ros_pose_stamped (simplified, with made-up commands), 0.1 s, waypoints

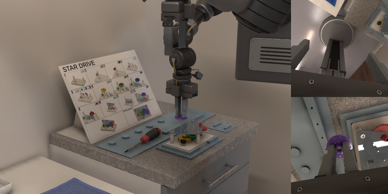R 406 -327 79, 1 0 -100, -96 29 -1, 15. L 315 38 394, 0 0 -100, 0 -100 0, 110. Camera -27 1119 593, 35 -89 -29, -93 -37 0
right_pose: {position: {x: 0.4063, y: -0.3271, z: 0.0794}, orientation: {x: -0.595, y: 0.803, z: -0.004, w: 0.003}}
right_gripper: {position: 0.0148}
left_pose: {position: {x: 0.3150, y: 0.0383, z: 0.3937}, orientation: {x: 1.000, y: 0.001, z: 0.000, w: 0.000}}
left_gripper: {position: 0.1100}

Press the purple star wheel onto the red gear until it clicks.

right_pose: {position: {x: 0.3560, y: -0.2914, z: 0.0949}, orientation: {x: -0.592, y: 0.806, z: -0.001, w: 0.000}}
right_gripper: {position: 0.0004}
left_pose: {position: {x: 0.3146, y: 0.0379, z: 0.3940}, orientation: {x: 1.000, y: 0.001, z: 0.000, w: 0.000}}
